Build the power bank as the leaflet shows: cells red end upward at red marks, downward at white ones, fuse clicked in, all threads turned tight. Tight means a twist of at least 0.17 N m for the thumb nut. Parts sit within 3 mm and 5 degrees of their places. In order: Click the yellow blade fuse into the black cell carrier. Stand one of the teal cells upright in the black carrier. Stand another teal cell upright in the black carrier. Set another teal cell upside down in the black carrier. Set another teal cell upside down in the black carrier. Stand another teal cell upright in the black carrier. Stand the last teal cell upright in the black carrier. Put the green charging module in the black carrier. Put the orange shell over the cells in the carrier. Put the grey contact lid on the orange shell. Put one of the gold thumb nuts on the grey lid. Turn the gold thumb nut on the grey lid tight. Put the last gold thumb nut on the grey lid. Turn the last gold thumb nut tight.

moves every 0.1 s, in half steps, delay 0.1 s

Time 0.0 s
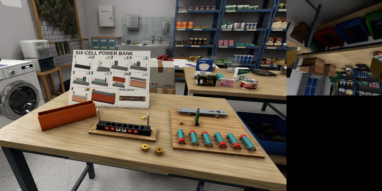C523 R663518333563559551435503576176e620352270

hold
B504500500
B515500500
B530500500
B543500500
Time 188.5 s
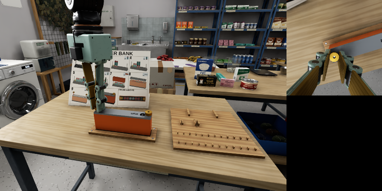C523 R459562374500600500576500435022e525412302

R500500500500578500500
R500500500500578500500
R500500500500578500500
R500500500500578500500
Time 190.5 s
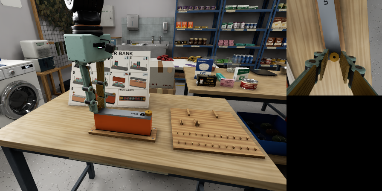C523 R459562374500600500468500405031e525412302

R500500500500420500500
R500500500500418500500
R500500500500418500500
R500500500500420500500
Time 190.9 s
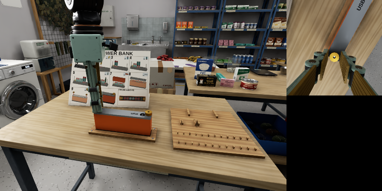C523 R459562374500600500522500403031e525412302

R500500500500420500500
R500500500500420500500
R500500500500420500500
R500500500500420500500
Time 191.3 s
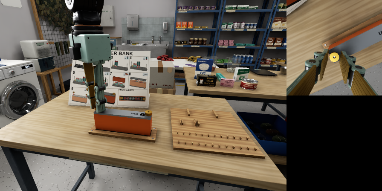C523 R458562374500600500575500434031e525412302

R500500500500420500500
R500500500500420500500
R500500500500420500500
R500500500500420500500
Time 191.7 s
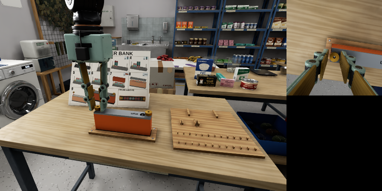C523 R458562374500600500600500491031e525412302

R500500500500420500500
R500500500500420500500
R500502500500420500500
R500502500502420499500
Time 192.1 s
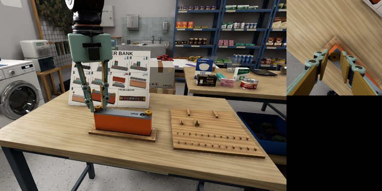C523 R458562374500600500586501551031e525412302

R500500500502420499500
R500498500500420500500
R500500500500418500500
R500500500500420500500
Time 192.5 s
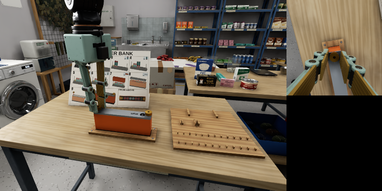C523 R458562374500600500540500592031e525412302

R500500500500420500500
R500500500500420500500
R500500500500420500500
R500500500500420500500
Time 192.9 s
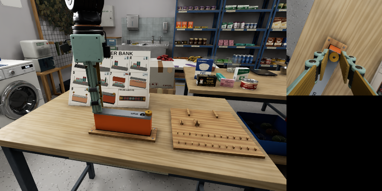C523 R458562374500600500472500596031e525412302

R500500500500420500500
R500500500500422500500
R500500500502424499500
R500500500502424499500
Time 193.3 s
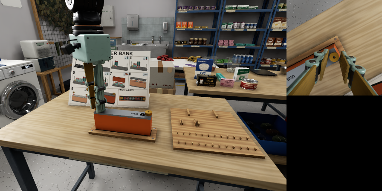C523 R459562374500600500421500562031e525412302

R500500500500422500500
R500500500500422500500
R500500500500424500500
R500500500500442500500
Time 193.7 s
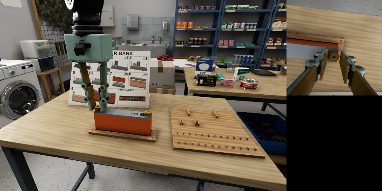C523 R459562374500600500401500514031e525412302

R500500500500472500500
hold
hold
hold
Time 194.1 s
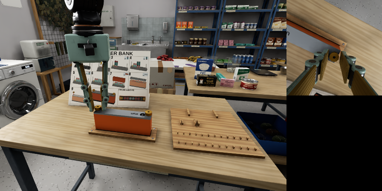C523 R458562374500600500401500487031e525412301

R500500500500502500484
hold
hold
hold
hold
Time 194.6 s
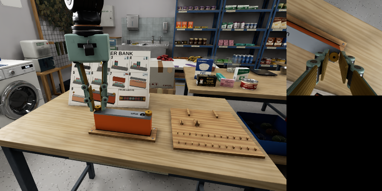C523 R458562374500600500401500487022e525412301

hold
R500500500500518500500
R500500500500550500504
R500500500500570500500
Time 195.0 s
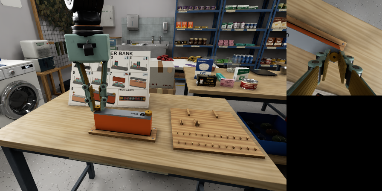C523 R458562374500600500400500498022e525412301

R500500500500576500500
R500500500500576500500
R500500500500578500500
R500500500500578500500
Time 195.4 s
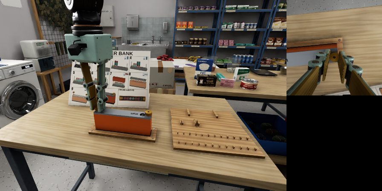C523 R458562374500600500412500548022e525412301

R500500500500576500500
R500500500500578500500
R500500500500578500500
R500500500500576500500
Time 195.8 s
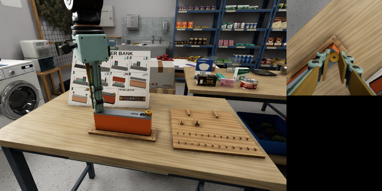C523 R458562374500600500455500589022e525412301

R500500500500576500500
R500500500500578500500
R500500500500578500500
R500500500500580500500
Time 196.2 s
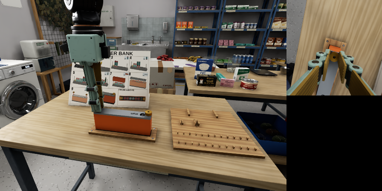C523 R458562374500600500513500599022e525412302

R500500500500580500500
R500500500500580500500
R500500500500582500500
R500500500500580500500
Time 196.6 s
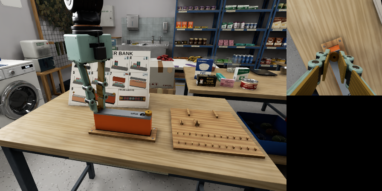C523 R458562374500600500569500573022e525412302

R500500500500580500500
R500500500500580500500
R500500500500580500500
R500500500500580500500
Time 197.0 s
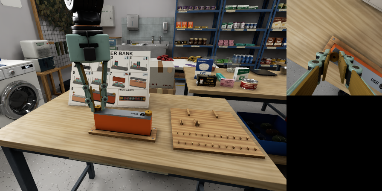C523 R458562374500600500598500519022e525412302

R500500500500580500500
R500500500500582500500
R500500500500582500500
R500500500500580500500
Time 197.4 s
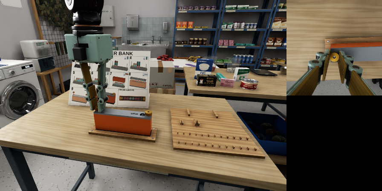C523 R458562374500600500590500457022e525412302

R500500500500580500500
R500500500500580500500
R500500500500578500500
R500500500500576500500
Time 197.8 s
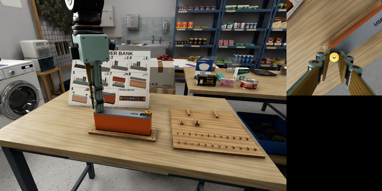C523 R458562374500600500548500412022e525412302

R500500500500578500500
R500500500500578500500
R500500500500578500500
R500500500500576500500
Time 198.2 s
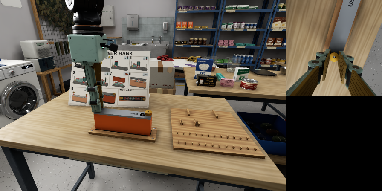C523 R458562374500600500483500401022e525412302

R500500500500576500500
R500500500500554500500
R500500500500522500500
hold
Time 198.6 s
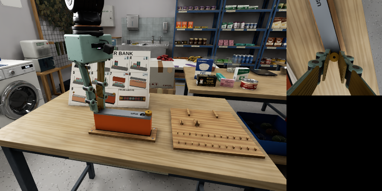C523 R458562374500600500440500420022e525412302

hold
R500500500500500500510
R500500500500500500509
hold
hold
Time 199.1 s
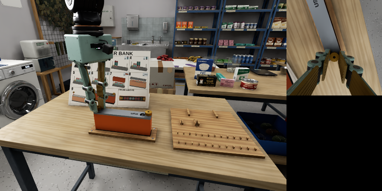C523 R458562374500600500440500420030e525412302

R500500500500490500500
R500500500500460500500
R500500500500432500500
R500500500500422500500
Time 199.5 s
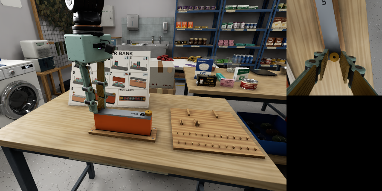C523 R458562374500600500465500406031e525412302

R500500500500422500500
R500500500500422500500
R500500500500422500500
R500500500500422500500
